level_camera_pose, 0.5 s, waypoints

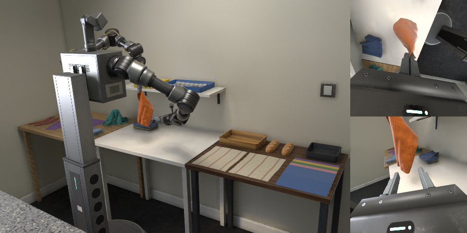R -140 616 2049, -62 16 77, 78 0 62, 50. L -273 448 2178, -6 100 4, -56 0 -83, 2. Base. Camera 1645, -2 29 96, 100 6 0
R465654762438516577578500562050 L432612794494600504444500417002 B500500500

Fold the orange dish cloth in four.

R465668762437507578578500563050 L434611793484598513441501419000
